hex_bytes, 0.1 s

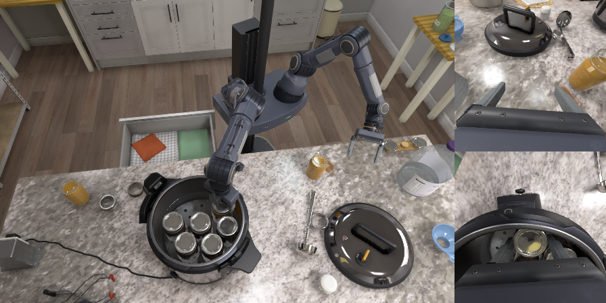R -23 934 419, 0 100 0, 79 0 -61, 70. L 599 1069 701, -23 65 -72, -95 0 31, 104. Base. Camera 1168, 0 82 57, 100 1 0

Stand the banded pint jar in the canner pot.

8008008008008008007318008008008008008000F0800800800
